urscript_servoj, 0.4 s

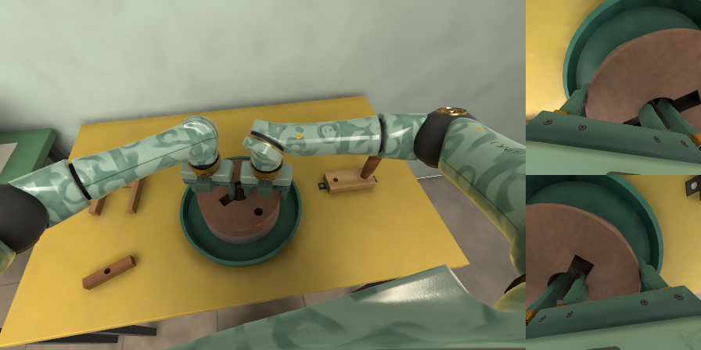R joints 67 29 -89 99 -146 98 -119, 422 -107 858, 0 0 -100, -33 -94 0, 77. L joints 69 10 -88 77 95 -98 77, 467 17 858, 0 0 -100, -35 -94 0, 77. Torso joints 378. Base. Head -15 55. Camera 124 -19 1404, 55 -15 -82, -26 -97 0
servoj([1.1676, 0.5051, -1.5518, 1.7200, -2.5528, 1.7056, -2.0789]) # right
rq_move(76) # right
servoj([1.2006, 0.1822, -1.5310, 1.3375, 1.6582, -1.7075, 1.3417]) # left
rq_move(76) # left
set_torso([0.378])
set_base([0.000, 0.000, 0.0000])
set_head([-0.2636, 0.9594])

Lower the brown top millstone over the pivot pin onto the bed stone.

servoj([1.1686, 0.4991, -1.5585, 1.7119, -2.5534, 1.7096, -2.0799]) # right
rq_move(41) # right
servoj([1.1950, 0.1825, -1.5272, 1.3298, 1.6658, -1.7033, 1.3296]) # left
rq_move(41) # left
